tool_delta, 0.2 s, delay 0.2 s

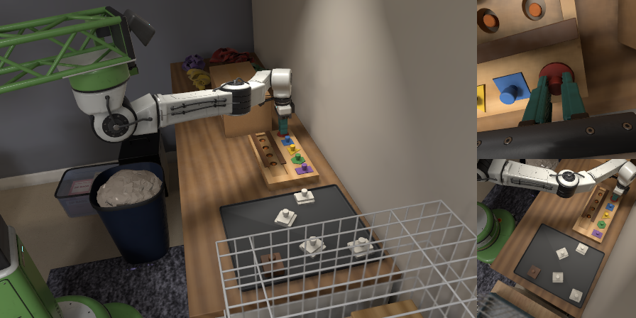R 126 792 1339, 1 100 0, -13 0 99, 18. Base. Camera 852, -4 57 82, 100 7 0

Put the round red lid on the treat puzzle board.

R500500500500500500512
